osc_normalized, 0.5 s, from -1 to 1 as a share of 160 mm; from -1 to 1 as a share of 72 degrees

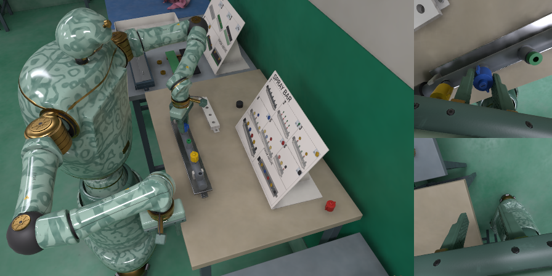R 460 -367 156, 0 0 -100, -85 -53 0, 52. L 357 123 86, 0 0 -100, -14 -99 0, 29. Base. Camera 704 -784 1023, -19 67 -72, 97 24 -3

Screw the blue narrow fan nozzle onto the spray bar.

[0.000, 0.000, 0.000, 0.000, 0.000, 0.000, 0.06, 0.000, -0.001, -0.005, 0.003, 0.002, -0.630, 0.65, 0.000, 0.000, 0.000]
